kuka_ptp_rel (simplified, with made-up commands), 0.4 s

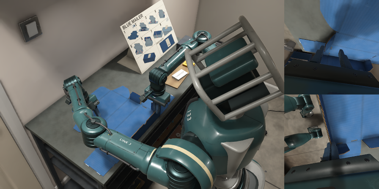R joints 93 37 -97 123 90 -84 -5, 345 -106 75, -2 0 -100, 100 1 -2, 2. L joints 87 10 -96 41 109 -109 33, 520 122 73, -49 0 -87, 0 -100 0, 47. Torso joints 287. Base. Camera -71 588 979, 42 -57 -70, -80 -59 1

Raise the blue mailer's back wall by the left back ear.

R: GRIP(0.5)
L: PTP_REL {A1 -0.05, A2 0.35, A3 0.03, A4 0.44, A5 -0.06, A6 0.12, A7 0.06}
L: GRIP(62.3)
